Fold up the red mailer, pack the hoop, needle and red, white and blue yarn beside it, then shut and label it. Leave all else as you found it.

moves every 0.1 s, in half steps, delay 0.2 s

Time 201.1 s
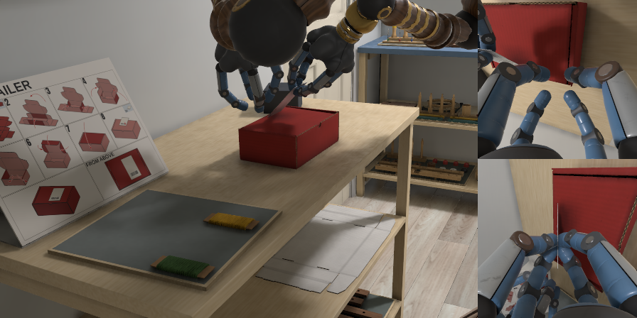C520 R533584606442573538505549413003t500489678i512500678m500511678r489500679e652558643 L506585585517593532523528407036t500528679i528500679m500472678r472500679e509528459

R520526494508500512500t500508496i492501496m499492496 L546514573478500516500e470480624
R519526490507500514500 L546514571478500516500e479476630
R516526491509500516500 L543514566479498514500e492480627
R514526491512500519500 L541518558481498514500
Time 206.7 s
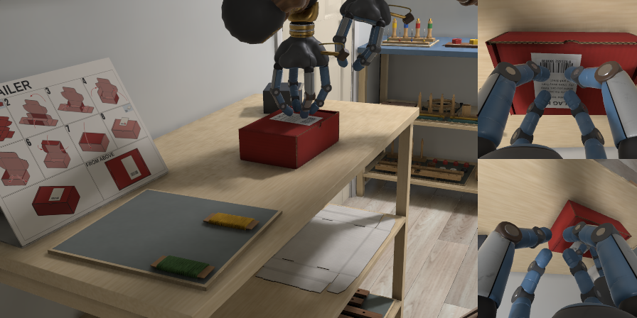C520 R571574635470594484424467445031t500475679i525500679m500526679r475500679e690539660 L535597605497600502521502402037t500528679i529500679m500472679r472500679e505527504

R523484548457530491500e523476515 L501514496
R513490527475518495500e512484511 L501510496
R505496507
R500500498
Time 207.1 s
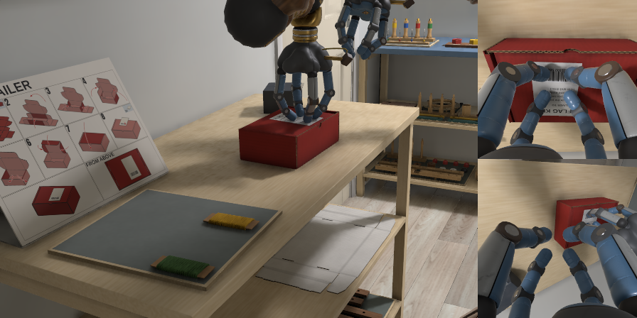C520 R576569647470585457411459482031t500475679i525500679m500526679r475500679e696538658 L536600604497600501521502402036t500528679i528500679m500472679r472500679e506528504

hold
hold
hold
L500500498i500501501m499499501
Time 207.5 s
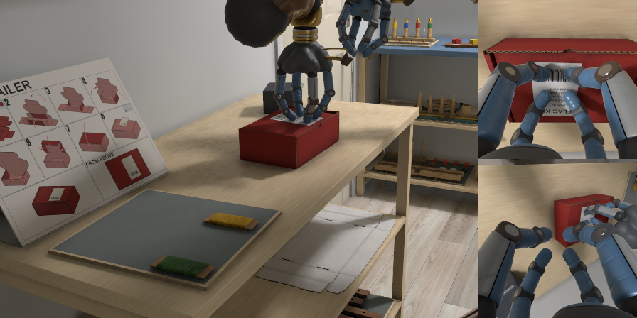C520 R577569649469582452409459490031t500475679i525500679m500526679r475500679e697538658 L536600604497600501521502402036t500528679i528500679m500472678r472500679e506528504

L498490500
L489482506t500501500
L475480513
L463488521m501501500
L458496526i500499499
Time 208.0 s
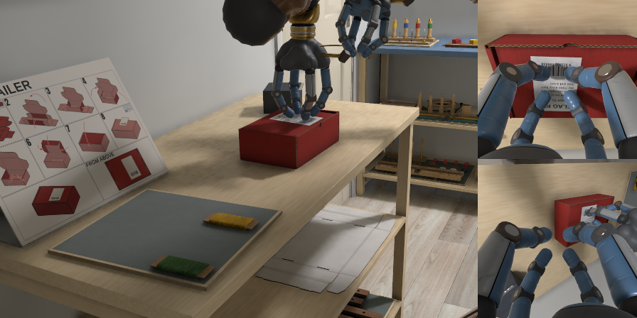C520 R577569649469582452409459490031t500475679i525500679m500526679r475500679e697538658 L534598606497600501521502402038t500528679i528501679m499471679r472500679e506528504

L463502523t500499500
L472508515e495490513
L486512507e496494507
L498512502
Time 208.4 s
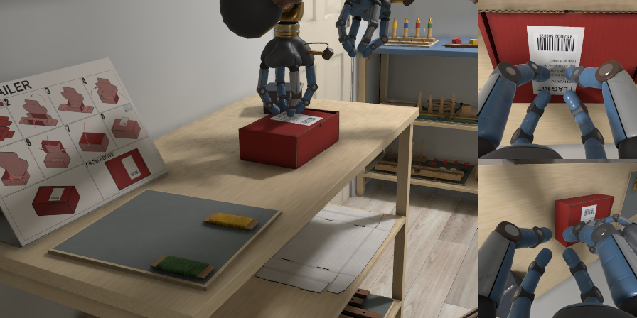C520 R577569649469582452409459490031t500475679i525500679m500526679r475500679e697538658 L525597611498600501521501402037t500528679i528500679m500472679r472500679e505525508

L501510496
L501510496
L501510496m500499500
Lt500501500
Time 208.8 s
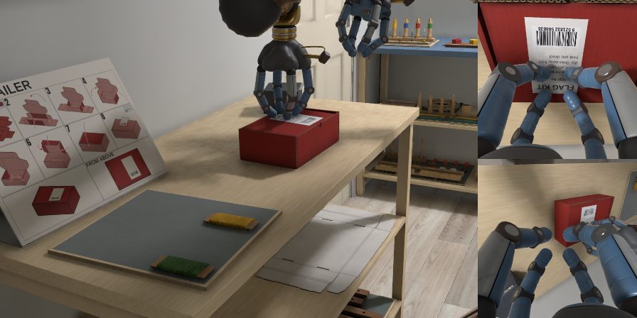C520 R577568649469582452409459490031t500475679i525500679m500526679r475500679e697538658 L524599612497600502521502402036t500527679i528500679m500472679r472500679e504524509

L501510496
hold
L501506496t500505501i503500501m499496501r496500501
L501484496t500512501i510500501m499489501r489500501
L501458494t500516500i515500500m499484500r484500500
